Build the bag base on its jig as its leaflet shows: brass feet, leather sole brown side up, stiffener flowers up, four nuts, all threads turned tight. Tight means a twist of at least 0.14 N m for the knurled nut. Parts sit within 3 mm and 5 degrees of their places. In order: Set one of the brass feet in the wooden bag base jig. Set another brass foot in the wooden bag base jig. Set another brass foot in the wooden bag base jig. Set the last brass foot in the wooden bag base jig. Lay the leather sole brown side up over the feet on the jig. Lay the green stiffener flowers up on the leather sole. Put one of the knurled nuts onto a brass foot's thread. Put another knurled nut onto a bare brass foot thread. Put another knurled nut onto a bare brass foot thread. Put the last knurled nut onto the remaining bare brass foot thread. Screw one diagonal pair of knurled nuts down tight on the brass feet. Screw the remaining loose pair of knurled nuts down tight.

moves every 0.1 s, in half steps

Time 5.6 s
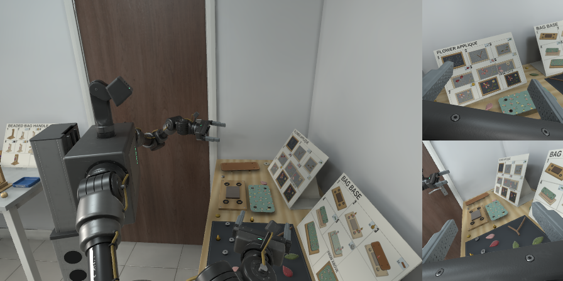C521 R534612391530507595594512469110e452630318 L513602556595507471471538412110e409633613

hold
R500496500 L500498500
R500490500e500490500 L500490500e500490500
R500480500e500480500 L500480500e500480500
R500472500e500470500 L500472500e498472499
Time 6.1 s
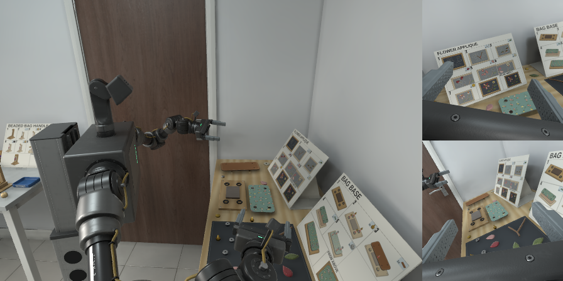C521 R534610391530507595594512469110e452628318 L513600556595507471471538412110e409631613

R500464500e500464500 L500464500e498464499
R500454500e500456500 L500454500e500454500
R500446500e501450498 L499446502e503446502
R498444499e501450498 L497444500e505446504
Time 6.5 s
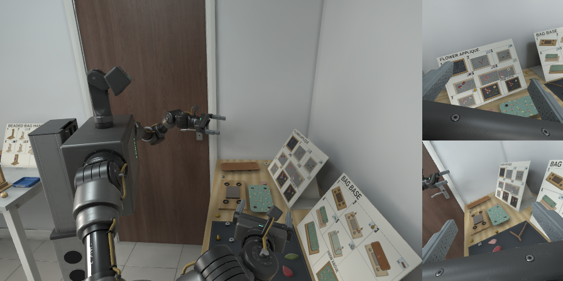C521 R534601391530507595594513469110e452619318 L513592556595507471471538412110e410622613

R497446500e501452498 L498446499e505448504
R499452502e500454500 L500452500e502452501
R500454500e500454500 L500454500e500454500
R500458500e500456500 L500458500e498458499
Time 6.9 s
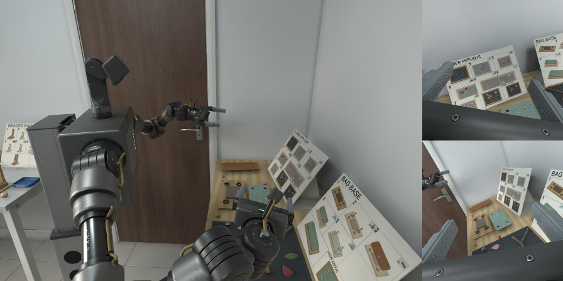C521 R534591391530507595594512469110e453610318 L513582556595507471471538412110e410612613

R500456500e500456500 L500456500e500456500
R500458500e500458500 L500458500e500458500
R500458500e500458500 L500456500e500458500
R500456500e500456500 L500456500e500456500
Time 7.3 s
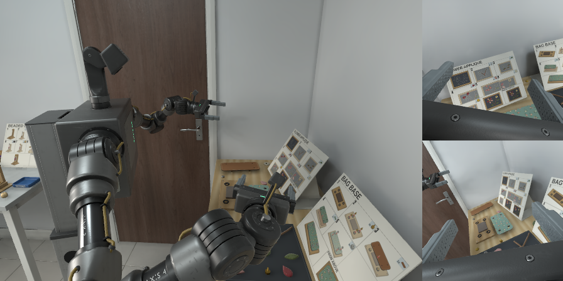C521 R534582391530507595594512469110e453601318 L513573556595507471471538412110e410604613

R500456500e500456500 L500456500e500456500
R500456500e500456500 L500458500e500456500
R500460500e500458500 L500458500e498460499
R500456500e500456500 L500456500e498456499
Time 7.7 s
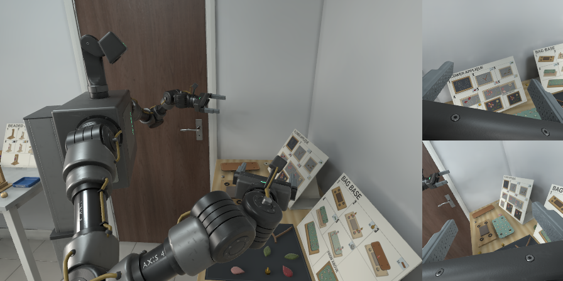C521 R534574391530507595594512469110e453592318 L513564556595507471471538412110e410595613

R500454500e500454500 L500454500e500454500
R500456500e500456500 L500456500e500456500
R500456500e500456500 L499456502e500456500
R500456500e500458500 L499456502e500458500
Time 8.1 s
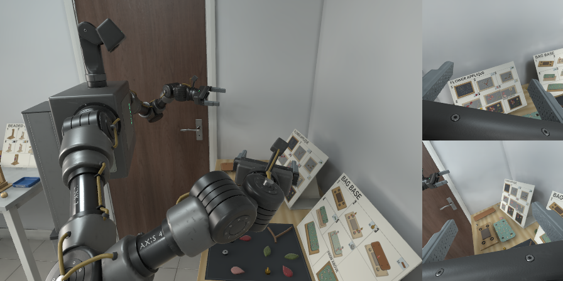C521 R534565391530507595594512469110e453583318 L513555556595507471471538412110e410586613

R500456500e500458500 L500458500e500458500
R500458500e500458500 L498458499e500458500
R500460500e500460500 L498458499e500458500
R498460499e500460500 L500458500e500458500
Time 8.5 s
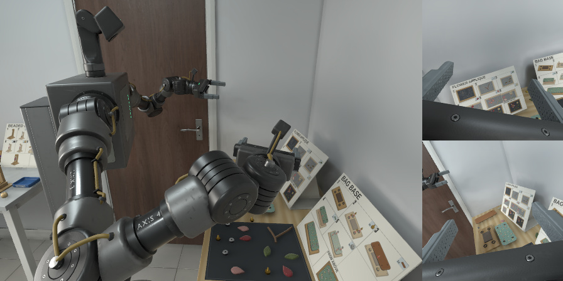C521 R534556391530507595594512469110e453575318 L513547556595507471471538412110e410578613

R498458499e500458500 L500458500e500458500
R499460502e500458500 L500460500e498460499
R499462502e499458502 L500462500e497462498
R500468500e496460502 L500468500e494468495
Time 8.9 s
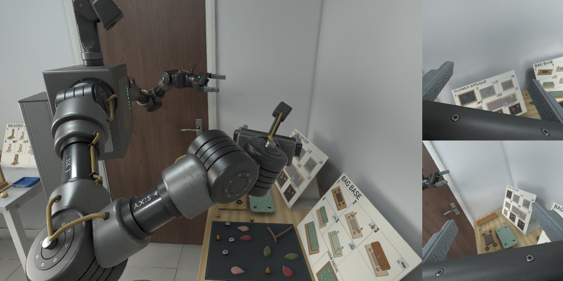C521 R534548391530507595594513469110e452567318 L513539556595507471471538412110e410569613

R500474500e497470500 L500476500e495476496
R500486500 L500486500e498488499
L500494500
hold
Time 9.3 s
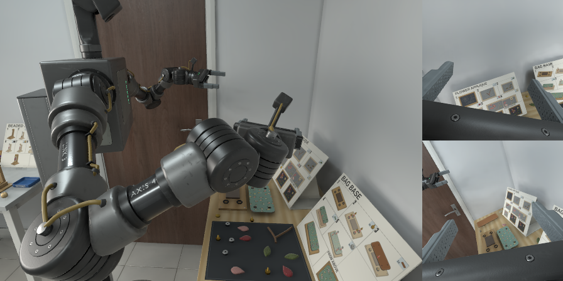C521 R534545391530507595594512469110e452563318 L513536556595507471471538412110e409566613

hold
hold
hold
L500500500
L503504500492498501500
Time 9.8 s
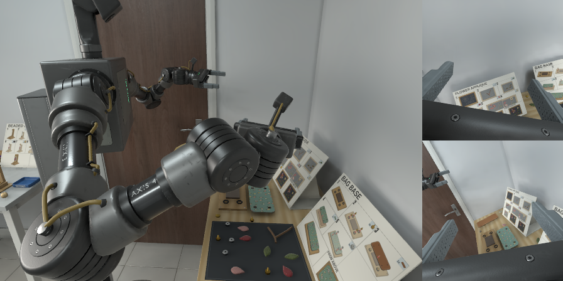C521 R534545391530507595594512469110e452563318 L513535556595507471471538412110e409566613

L508512499476494504500
L513524500457490507500
L516540500437484512500
L518556504419478515500
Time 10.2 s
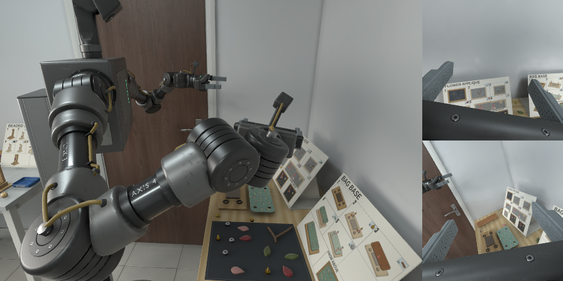C521 R534545391530507595594512469110e452563318 L515539556597505474474518405110e410574609

L517572508401472519500
L513594513387466523500
L502618517374458528500
L486644517364448530500
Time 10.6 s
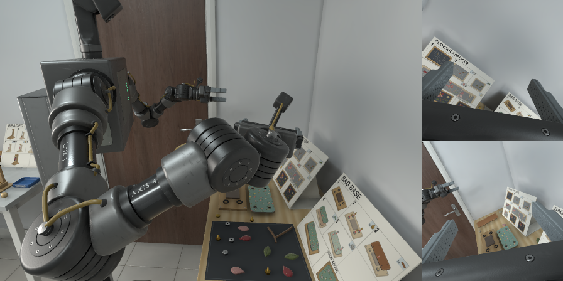C521 R534545391530507595594512469110e452562318 L518558558599509494501439421110e407593595

L468666515360438532500
L447684506359430534500
L422698495359422537500
L401698481368416539500
